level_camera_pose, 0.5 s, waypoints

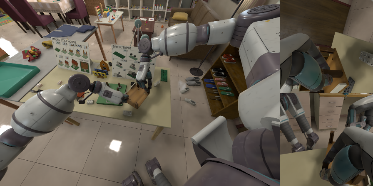R 55 493 383, 34 90 -26, -64 3 -76, 1, tips 22 41 153, 24 70 155, 9 55 79. L -96 495 317, 37 77 51, -85 6 52, 0, tips 22 -45 153, 25 -74 155, 9 -55 79. Base. Head -30 55. Camera 650, 0 82 57, 100 0 0
R514623346534590474436503424001t500500500i500500500m500500500 L476624329537577551415506552000t500500500i500500500m500500500 B500500500 E500500

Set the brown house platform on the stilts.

R488619363543590497486504401000t501515495i503484494 L465620329504577564400506500000t502485495i501515495
